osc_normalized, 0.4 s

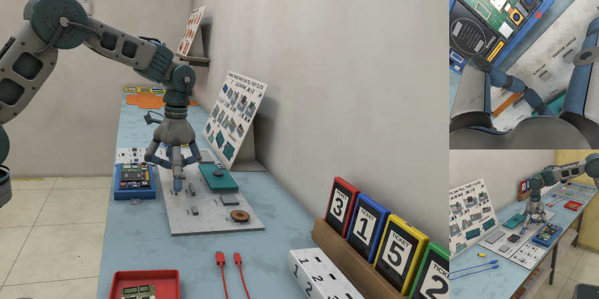R 573 -125 39, 0 -1 -100, 93 -38 0, 6, tips 0 -12 127, 122 0 140, 0 13 128, -121 0 141. Camera 178 -834 389, 60 74 -31, 80 -60 11

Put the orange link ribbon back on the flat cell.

[-0.425, 0.363, -0.011, -0.043, 0.020, 0.022, 0.95, 0.000, 0.000, 0.000, 0.000, 0.000, 0.000, 0.000, 0.000, 0.000, 0.000, 0.000, 0.000]
